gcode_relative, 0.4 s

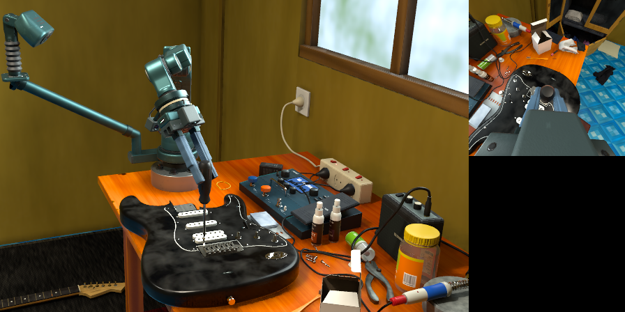R 459 -95 926, 59 23 -78, 35 -94 -1, 23. Camera 1474 -485 1359, -86 38 -34, 40 92 3

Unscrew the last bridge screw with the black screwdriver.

G91 G1 X-0.2 Y-2.1 Z3.1 A-0.2 B-0.1 C-21.9 S0.0
